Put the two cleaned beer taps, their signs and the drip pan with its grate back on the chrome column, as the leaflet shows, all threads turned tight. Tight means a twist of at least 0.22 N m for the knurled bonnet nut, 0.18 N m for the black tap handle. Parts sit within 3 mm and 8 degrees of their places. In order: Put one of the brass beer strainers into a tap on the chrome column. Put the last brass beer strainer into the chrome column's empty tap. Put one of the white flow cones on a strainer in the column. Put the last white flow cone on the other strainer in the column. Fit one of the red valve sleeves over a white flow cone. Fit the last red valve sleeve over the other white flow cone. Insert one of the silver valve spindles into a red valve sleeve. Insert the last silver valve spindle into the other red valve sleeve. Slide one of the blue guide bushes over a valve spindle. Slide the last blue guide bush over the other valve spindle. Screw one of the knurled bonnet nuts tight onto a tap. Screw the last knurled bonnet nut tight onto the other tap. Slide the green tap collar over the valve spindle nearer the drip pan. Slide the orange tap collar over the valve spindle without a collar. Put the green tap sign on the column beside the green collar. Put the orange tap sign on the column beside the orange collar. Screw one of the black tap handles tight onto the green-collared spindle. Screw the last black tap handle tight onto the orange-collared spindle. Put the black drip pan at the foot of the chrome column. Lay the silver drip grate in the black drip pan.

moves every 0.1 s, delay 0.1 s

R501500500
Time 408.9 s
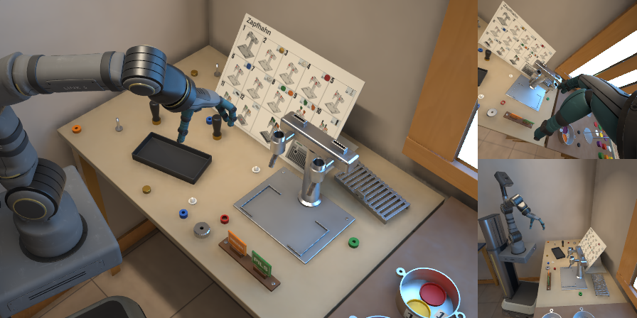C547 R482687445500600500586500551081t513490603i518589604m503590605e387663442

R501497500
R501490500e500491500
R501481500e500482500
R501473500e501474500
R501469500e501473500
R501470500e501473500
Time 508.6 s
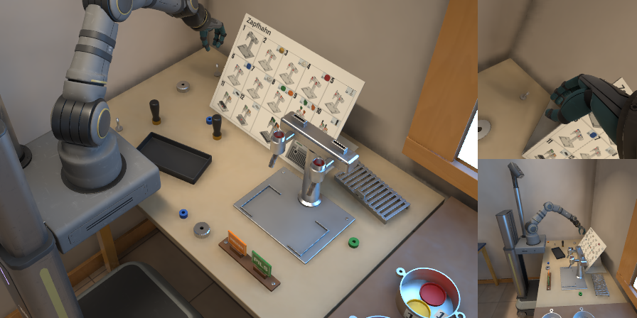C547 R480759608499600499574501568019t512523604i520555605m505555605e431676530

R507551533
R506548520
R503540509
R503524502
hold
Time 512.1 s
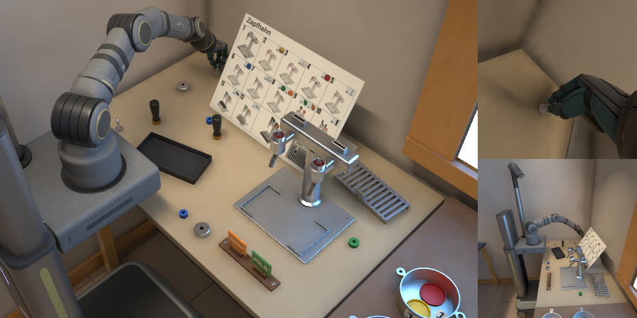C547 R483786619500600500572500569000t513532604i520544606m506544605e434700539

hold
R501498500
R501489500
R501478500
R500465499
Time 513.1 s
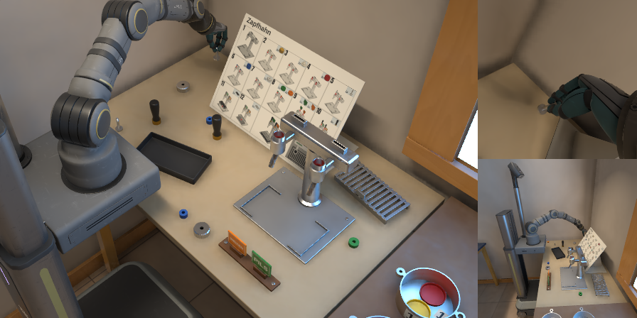C547 R483768619500600500572500569000t513532604i520544605m506544605e434688535

hold
hold
B499500500
B492500500
B478500500
B461500500
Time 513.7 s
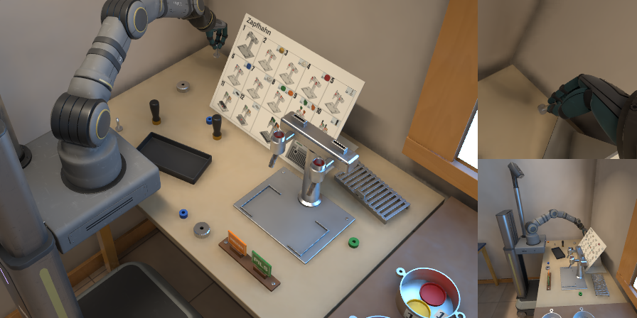C547 R482768619500600500572500569000t513532604i520544605m506544605e431688533

B448500500
B441500500
B440500501
B444500501
B452500500
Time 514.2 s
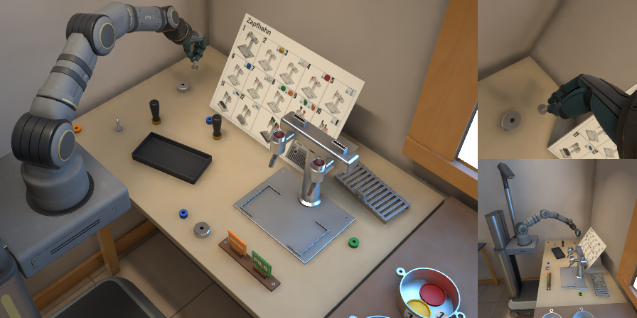C547 R462767600500600500572500569000t513532604i520544605m506544605e411688514

B465500500
B482500500
hold
hold
hold
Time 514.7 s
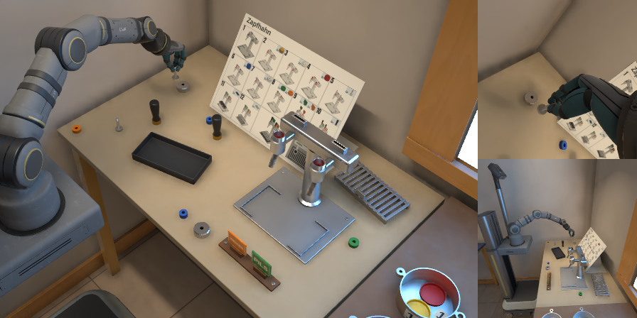C547 R453767591500600500572500569000t513532604i520544605m506544605e405688507

hold
hold
hold
R509493487500501500500
R517487474500503500500
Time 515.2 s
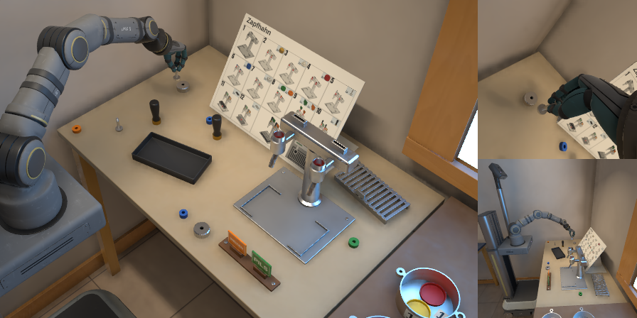C547 R454767592500600500572500569000t513532604i520544605m506544605e405687507

R528479459500504500500
R532475452500505501500
R535473448500505501500
R536473447500505501500
R536473447499505500500
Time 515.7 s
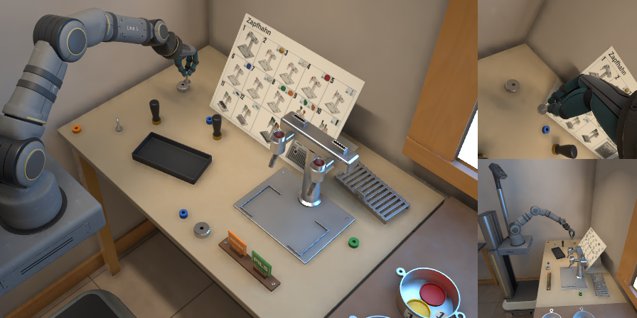C547 R465758574500600501576500565000t513532604i520544605m506544605e408672496

R536472446499506500500
R535472447499506500500
R536472446500505500500
R536472447500505500500
R536472447500505500500
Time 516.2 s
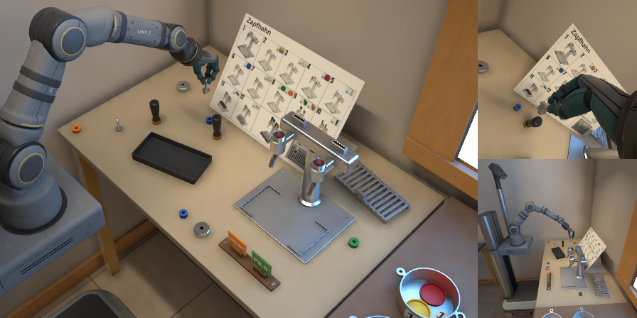C547 R480746551500600500581500558000t513532604i520544605m506544605e413662482

R536472448500505500500
R537472447500505500500t500505499i500499500
R537472448500504500500
R536472448499504500500i499497499
R536472448499504500500
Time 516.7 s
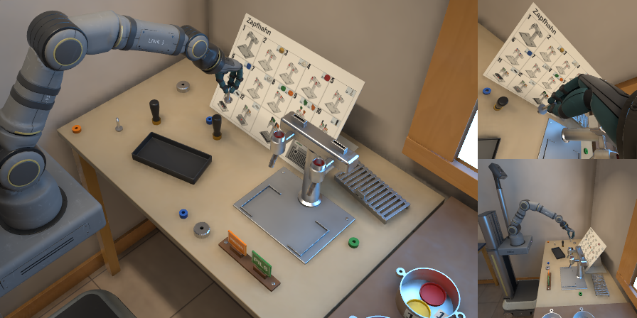C547 R496734528500600501585500553000t513532605i520545606m506544606e416657469

R536473447499504500500
R537473447500504500500
R537474447500504500500
R537475447500505500500
R536479448500505500500
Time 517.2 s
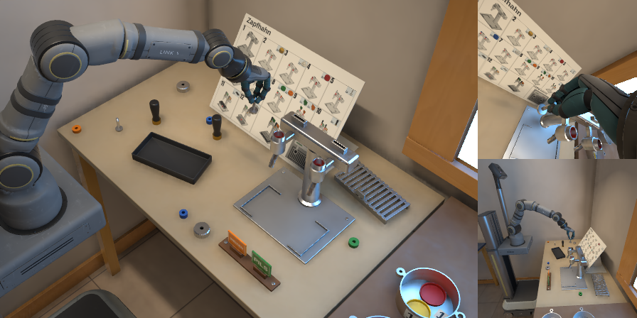C547 R511723505500600500588500547000t513532605i520544606m506544606e420657460

R531488456500504500500
R524498465
R514503480
R507503490500501500500
hold
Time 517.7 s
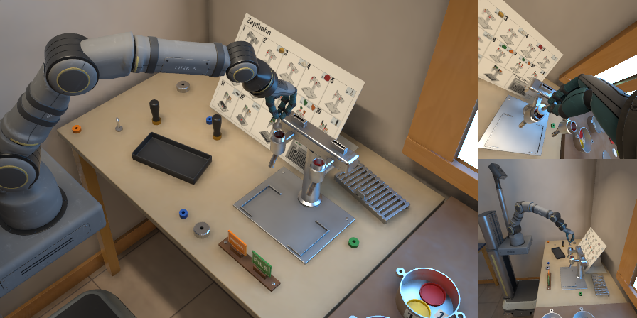C547 R522720489500600500590500544000t513532605i520544606m506544606e425659456

hold
hold
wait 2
R500500502
hold
hold
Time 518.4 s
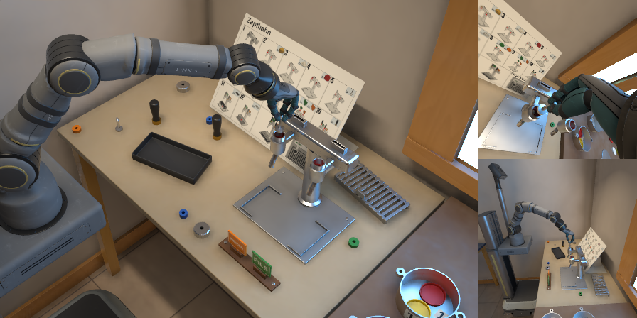C547 R522720489500600500590500543000t513532605i520544606m506544606e425660456

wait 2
R500500500
R500501500
R501503500i500498499
R501504500
R501505500
R500506500
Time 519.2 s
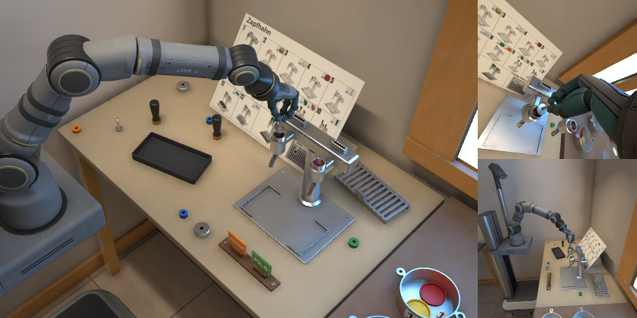C547 R522721489500600500590500543000t513532605i520544605m506544606e425660457

R500506500
R500506500
R500505500
R500506500
R500506500
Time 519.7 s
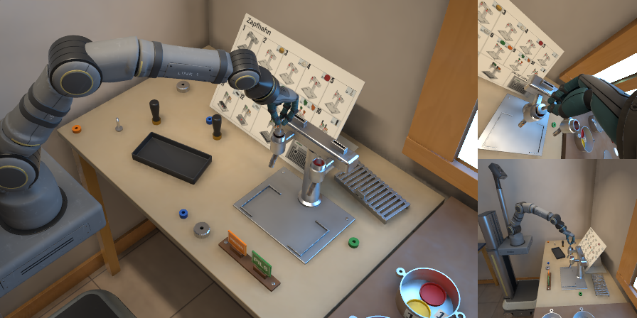C547 R522723489500600500590500543000t513532605i520544605m506544606e425660457

R500506500
R500506500
R500506500
R501506500
R501506500
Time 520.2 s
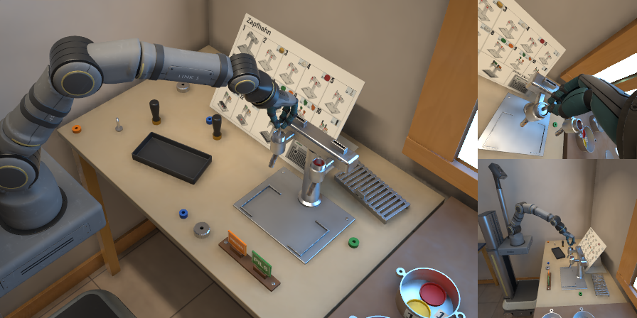C547 R522726489500600500590500543000t513532605i520544605m506544606e426661457

R500505500
hold
hold
hold
hold
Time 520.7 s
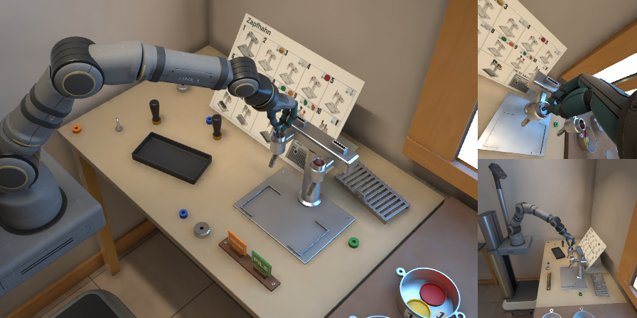C547 R522728489500600500590500543000t513532605i520544605m506544606e426661457

Rt500502499i500499500m500499499
Rt501500500i500500501m500499500
Rt500499500i500501500m500501500
Rt500498500i500502499m500502500
Rt500498500i500504500m500503500
Rt500497500i500504499m500504500
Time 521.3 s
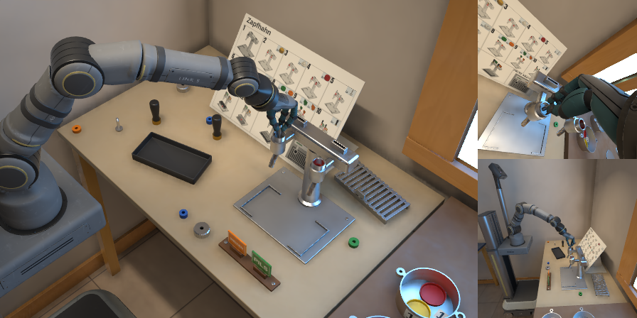C547 R522728489500600500590500543002t513530605i520545606m506545605e426661457

Rt500493500i500509499m500509500
Rt500494500m500507500
Rt500497500i500505500
hold
R499494500t500499500i500502501m500502500
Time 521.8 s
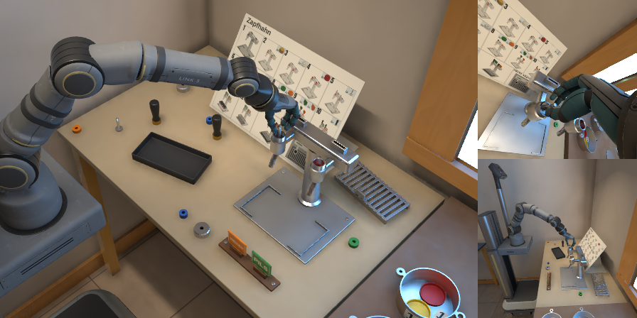C547 R522728489500600500590500543017t513524605i521554605m506554605e426661457

R497484502500499500500
R487481509500497499500
R472490521500493499500
R458505531500490499500
R451516536500489500500
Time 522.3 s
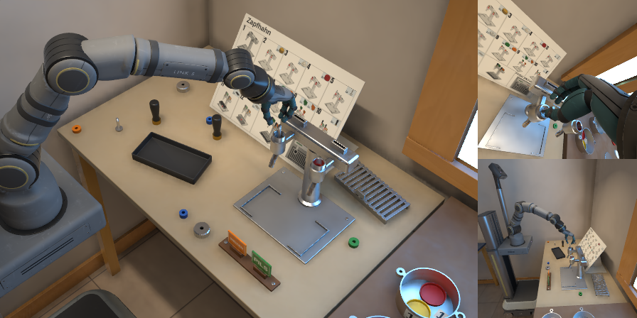C547 R516723493501600500588499547019t513523605i520555606m506555605e420657457

R449522536501489500500
R449525535501489500500
R449526534501489500500
R449527533500489500500
R449528533500489500500
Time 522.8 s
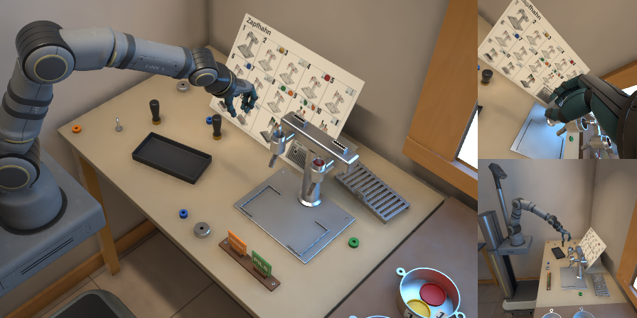C547 R495733509502600501579498561019t513523605i520555606m506555605e412652458

R449528533500489500500
R449529532501490501500
R449528531501490501500
R449529530501491501500
R448529530500491501500
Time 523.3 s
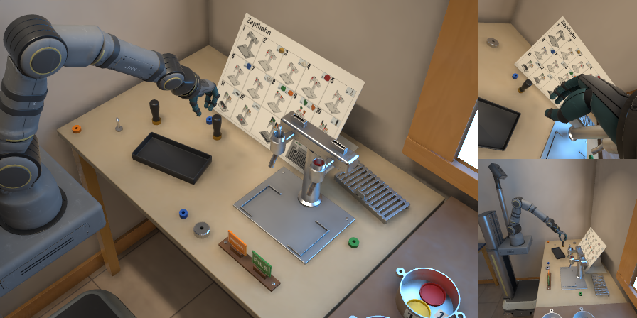C547 R473745523501600502569498573019t513523605i520555606m506555605e409652461

R448529530500492501500
R448529530500492501500
R448528529500492501500
R447527529500492500500
R447526529500493500500
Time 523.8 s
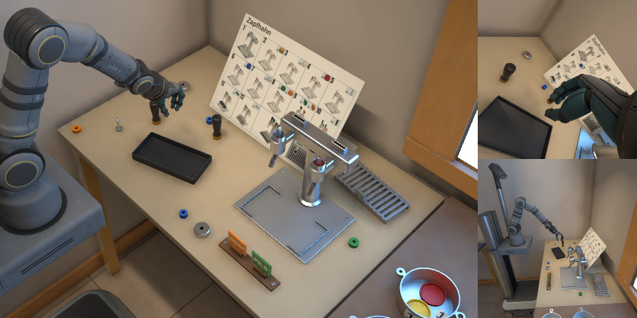C547 R450758536500600502559498580019t513523605i520555606m506555605e407653470

R446525530499493500500
R446524530499494500500
R445523530499494500500
R446524529500494500500
R447525528499494500500
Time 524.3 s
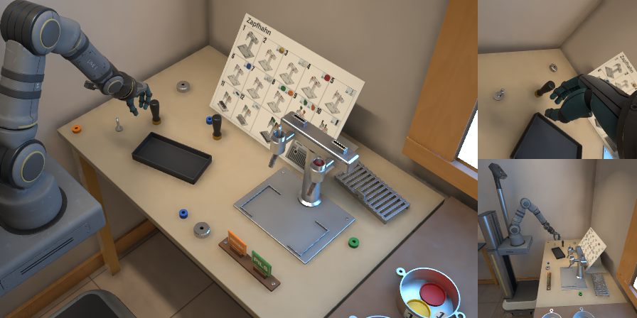C547 R427769549500600501551499586019t513523605i520555606m506555605e398658485

R457527523
R471528516500497500500
R486524507
R495514502
hold
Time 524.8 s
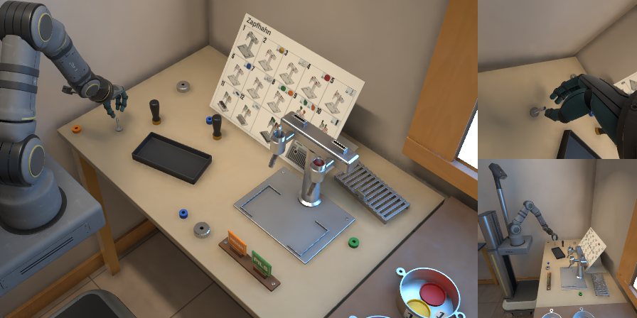C547 R412780557500600500547500588019t513523605i520555606m506555605e395665495

hold
hold
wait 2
R502499499
hold
hold
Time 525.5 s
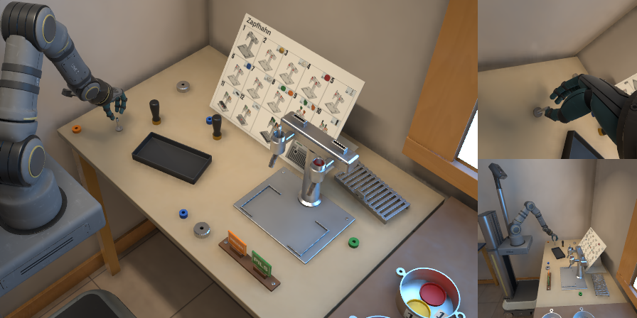C547 R412781557500600500547500588019t513523605i520555606m506555605e395665495

hold
R501506499
R501512499
R501516499
R500514500
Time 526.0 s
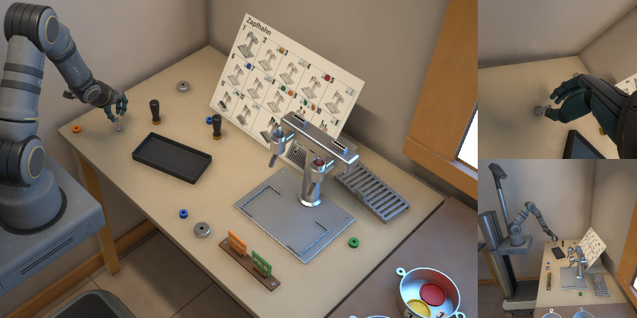C547 R412784557500600500547500588019t513523605i520555606m506555605e396667496

R500509499
hold
hold
Rt500504500i500495500m500497500
R501499500t500506500i500493500m500494500
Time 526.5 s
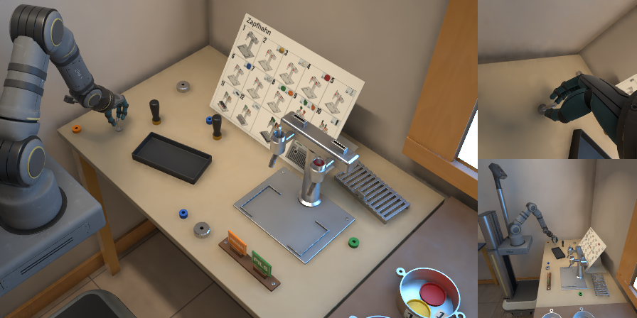C547 R412786557500600500547500588019t513524605i521555606m506555605e397669498

Rt500506500
Rt500506500i499493500m500494500
Rt500506500i499493500m500494500
Rt500506499i500493499m500494499
Rt500506500i500495499m500494500
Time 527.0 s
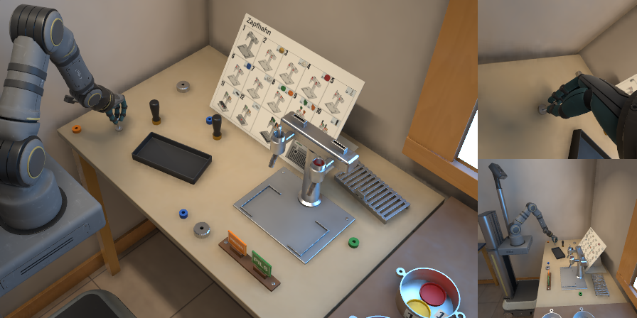C547 R412786557500600500547500588002t513531605i520545606m506546606e397669498

Rt500505498m499498498
Ri499498499
hold
Rm500498499
hold
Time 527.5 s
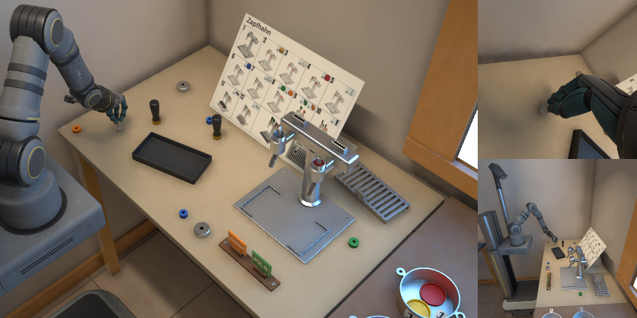C547 R412786557500600500547500588000t513533604i520543605m505546605e397669498

R502498499
R506487496500501500500
R513474491499502501500
R526464482499504501500
R538461473499505502500
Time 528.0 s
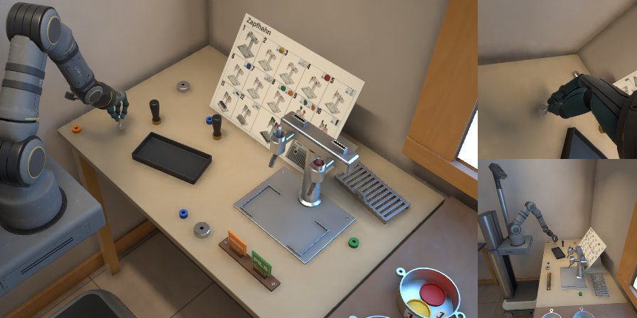C547 R416779554499600500548500587000t513533604i520543605m505546605e397664493

R547463467499507502500
R550464464499507503500
R551467464499508502500
R551467463499508502500
R551468462499508502500
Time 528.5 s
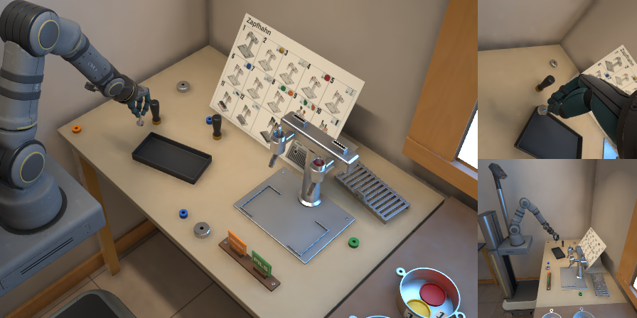C547 R436764539496600499558503582000t513533604i520543605m505546605e402654475

R551468462499508502500
R551469462499509502500
R551469462499509501500
R551468461500510501500
R550468460500510501500
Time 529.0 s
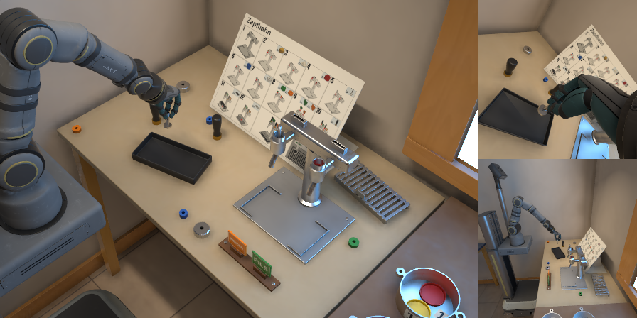C547 R457751523494600499567505574000t513533604i520543605m505546605e404650461

R550467461500511501500
R549468461499512500500
R549467461499512500500
R548468460499513500500
R549468461499514500500
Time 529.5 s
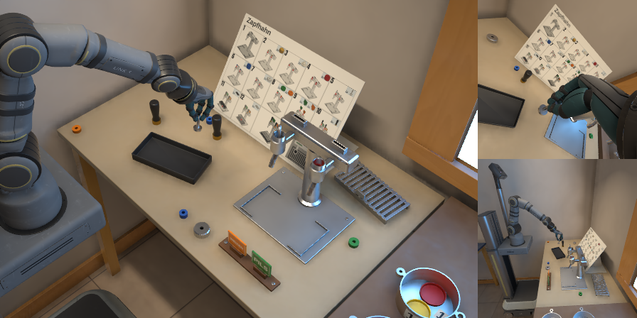C547 R478736506493600500579506561000t513533604i520543605m505546605e403649456

R550469462498515500500
R551470463498516499500
R553471463498516499500
R554474464499517499500
R556476465499517499500
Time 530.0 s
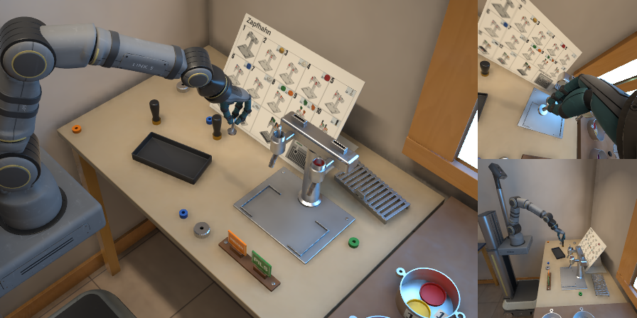C547 R500724489493600499591507541000t513533604i520543605m505546605e409651456

R558480466499518498500
R559482468499519497500
R560487469499519497500
R559490472500518496500
R557495474500517496500
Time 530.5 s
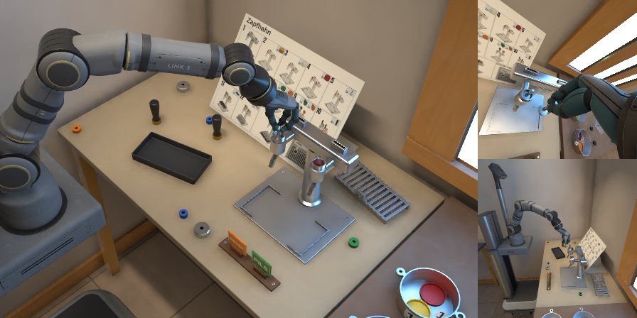C547 R525716475495600500599505515000t513533604i520543605m505546605e425660458

R552500478500515496500
R542508482500512497500
R531513488499509497500
R518511493
R508506497
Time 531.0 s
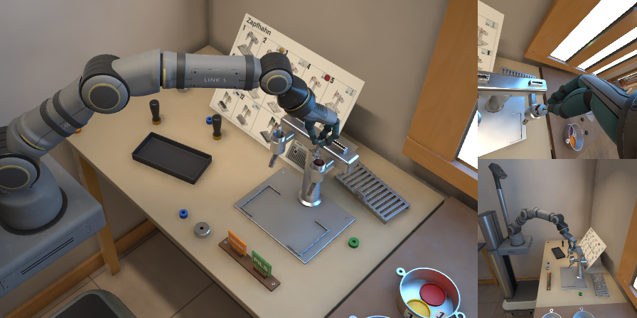C547 R542719468499600500600501497000t513533604i520543605m505546605e438674459

R502501499500501499500
R500500500
hold
R500500501
R501500501i500499500m500496498
R501502501
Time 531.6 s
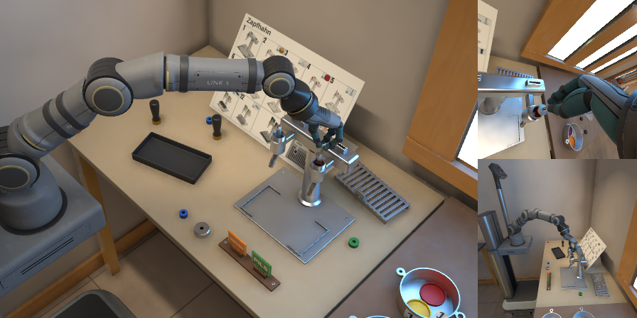C547 R543720467500600500600500496000t513533604i520543605m505546605e438674459

R501503501
R500505501
R500505501m500498499
R500506500
R500506500
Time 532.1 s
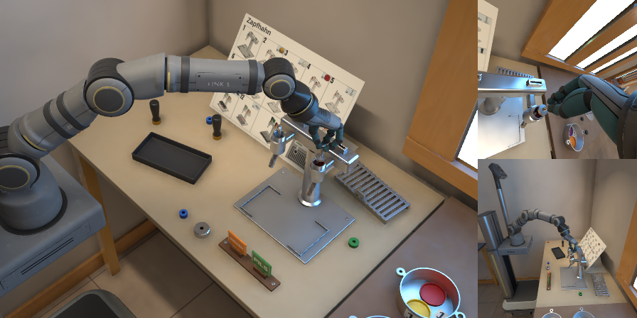C547 R543721468500600500600500496000t513533604i520543606m506546605e438674459

R500506500
R500506500
R500506500
R500506500
R500506500
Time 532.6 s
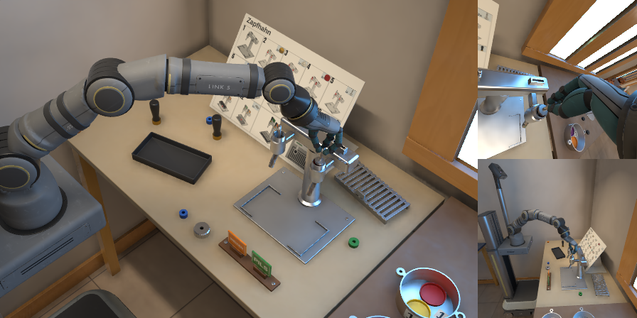C547 R543724468500600500600500496000t513533604i520543606m506546605e439675460

R500506500
R500506500
R500506500
R500505501
R500504501
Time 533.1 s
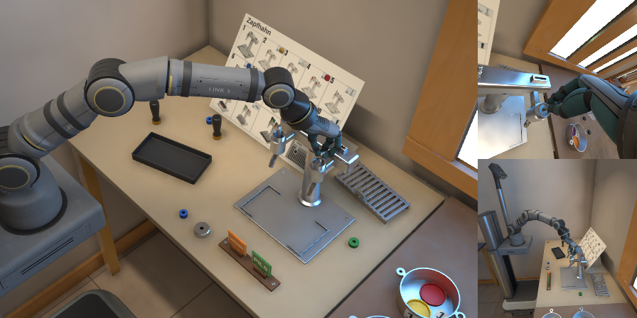C547 R543727468500600500600500496000t513533604i520543606m506546605e439675460

hold
hold
hold
R500500500
Rt500503499
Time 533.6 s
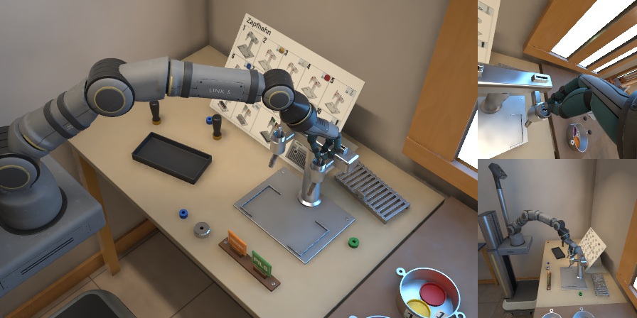C547 R543728468500600500600500496000t513533604i520543606m506546605e439675460

Rt500501500m500499500
Rt500499500i500501500m500501500
Rt500499500i500502500m500502500
Rt500498500i500503500m500503500
Rt500497500i500504500m500503500
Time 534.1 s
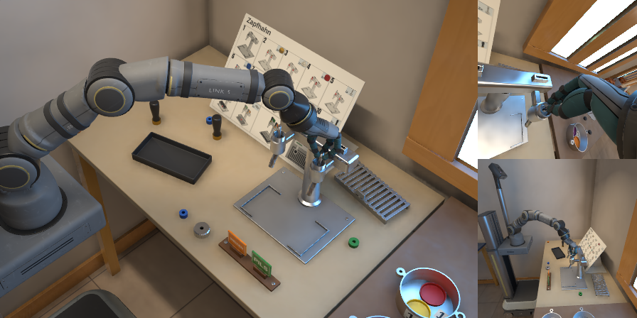C547 R543728468500600500600500496002t513531604i520544605m506548605e439675460

Rt500494500i501508500m500506500
Rt500494500i500509500
Rt500495500
hold
R500497500i500502500
